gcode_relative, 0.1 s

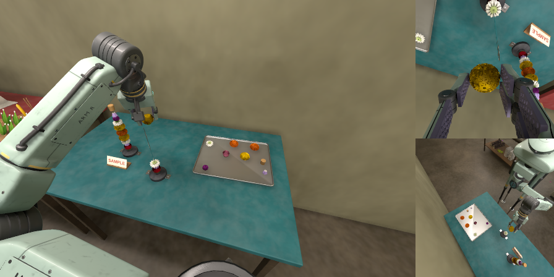R 678 283 313, 46 19 -87, -40 92 -1, 42. Base. Head 8 39. Camera 241 11 598, 77 10 -63, 13 -99 0

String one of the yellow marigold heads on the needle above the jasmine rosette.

G91 G1 X-3.2 Y4.7 Z-0.3 A0.0 B0.0 C0.0 S41.2
